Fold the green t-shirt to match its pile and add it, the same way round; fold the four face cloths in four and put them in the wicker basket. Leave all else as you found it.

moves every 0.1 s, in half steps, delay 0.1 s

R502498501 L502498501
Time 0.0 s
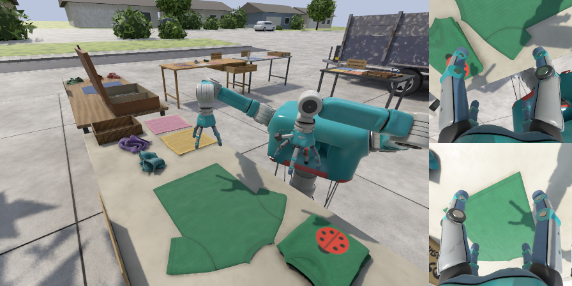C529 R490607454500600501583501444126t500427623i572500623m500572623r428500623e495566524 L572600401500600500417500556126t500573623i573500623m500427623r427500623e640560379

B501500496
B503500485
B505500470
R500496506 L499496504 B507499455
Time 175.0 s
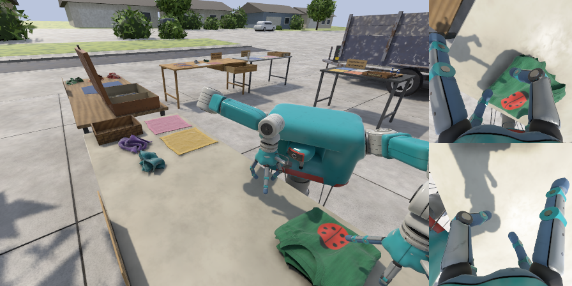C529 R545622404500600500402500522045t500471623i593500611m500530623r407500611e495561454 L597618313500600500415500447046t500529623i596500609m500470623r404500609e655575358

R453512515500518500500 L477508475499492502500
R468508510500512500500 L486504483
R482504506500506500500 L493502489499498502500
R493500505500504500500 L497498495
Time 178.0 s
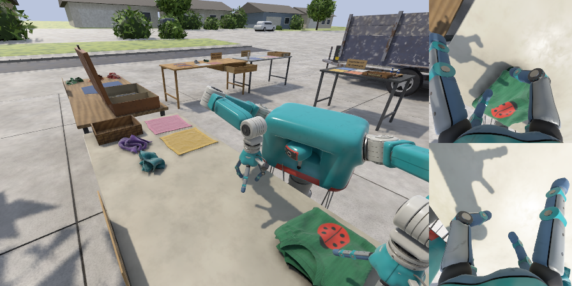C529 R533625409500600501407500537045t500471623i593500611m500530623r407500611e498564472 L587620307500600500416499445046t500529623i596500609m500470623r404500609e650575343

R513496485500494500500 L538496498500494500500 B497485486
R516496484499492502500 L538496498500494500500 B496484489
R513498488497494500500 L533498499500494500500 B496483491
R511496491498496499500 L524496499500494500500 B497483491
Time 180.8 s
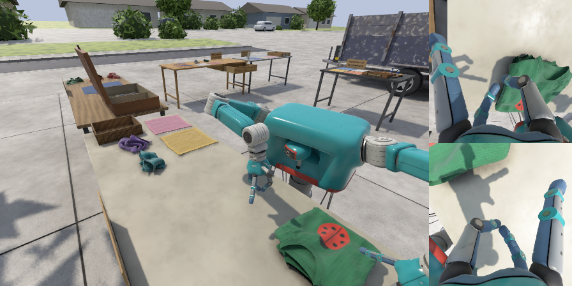C529 R542628393515597482416522550000t500492621i592500612m500505619r408500612e502570468 L595624305485598514402487488009t500511623i596500609m500489623r406500610e663578338

R512506479488512490500t500498501i503500497m500504502r497500497 L507510501507530511500
R511506481489512491500t500497502i502500498 L504510501505530512500
R511506483489512491500 L506508502505530512500
R510508485489510488500i503500497 L506508502507530514500
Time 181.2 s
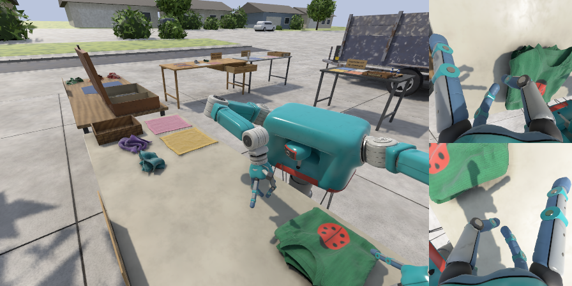C529 R545629388520594472423532555008t500489623i594500611m500510622r408500613e501573467 L596626305481596523403479510009t500511623i595500610m500489623r406500611e663582337

R509510484490510487500 L506510502506528515500
R509510484492510485500 L506514502505526519500
R510508485492508485500 L506512502505524522500
R509510486490508487500 L506512502505524522500
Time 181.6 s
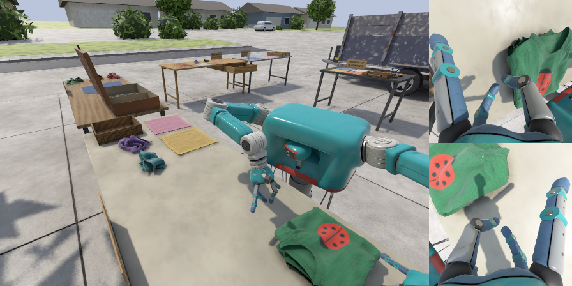C529 R547632384526589464431544558009t500488623i594500611m500511623r409500613e500577468 L597629306476592531411466529009t500511623i595500610m500489623r406500611e664585336

R507512485490510487500 L506514502505524522500
R509512486490510487500 L506516502506524524500
R509512486490510487500 L505516504506524524500
R507514488492510485500 L505518504505524522500
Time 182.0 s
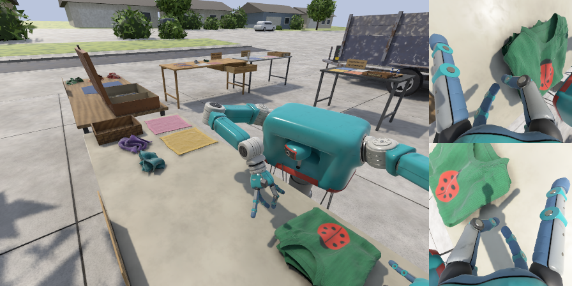C529 R549635381533583456440555559009t500488623i594500611m500511623r409500613e498581468 L597633306467585540424451543009t500511623i595500610m500489623r406500611e666590336

R506514490492508485500 L505518504505524522500
R505516491490508487500e493516502 L503518505505524522500
R505514491492510488500 L503518505505522522500
R504512493493508489500 L505516504505520519500
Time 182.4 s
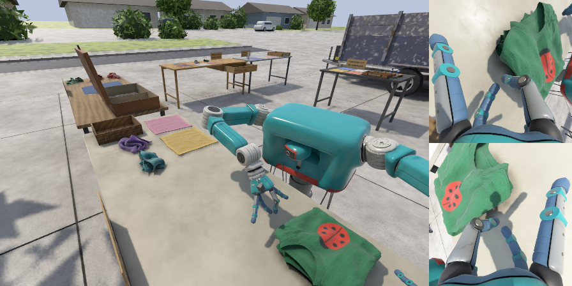C529 R550638378538576448451564559009t500488623i594500611m500511623r409500613e496586469 L598637307462577550443437553009t500511623i595500610m500489623r406500611e666595335

R504510495494506492500 L503512503503516515500
R503506497495504493500 L502508504502512510500
R501502498 L502502504500508506500
R500500500498502499500 L502500501
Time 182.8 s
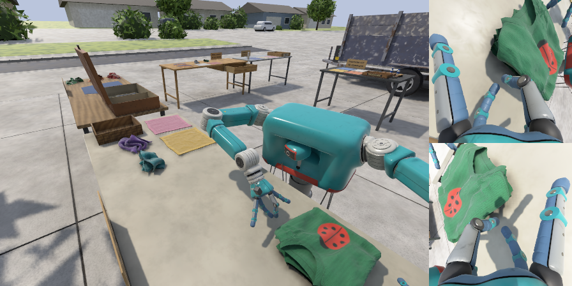C529 R551641376540571443459570558009t500488623i594500611m500511623r409500613e496588469 L598640308460571557458430558009t500511623i595500610m500489623r406500611e664599335

hold
hold
hold
hold
